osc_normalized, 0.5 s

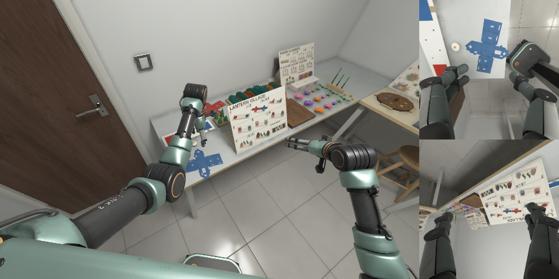R 583 -332 299, 73 0 -68, 0 100 1, 126, tips 0 -75 146, 12 74 147, -12 74 147. L 612 118 242, -1 0 -100, -85 -53 0, 72, tips 0 45 146, 12 -44 146, -12 -44 146. Base. Camera 131 6 813, 64 8 -77, 13 -99 0

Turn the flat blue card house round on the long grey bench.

[-0.005, 0.009, 0.006, 0.000, 0.000, 0.000, -1.00, 0.000, 0.000, 0.000, 0.000, 0.000, 0.000, 0.000, 0.000, 0.000, -0.003, 0.010, 0.001, 0.000, 0.000, 0.000, -0.14, 0.000, 0.000, 0.000, 0.000, 0.000, 0.000, 0.000, 0.000, 0.000, -0.139, 0.773, -0.201]
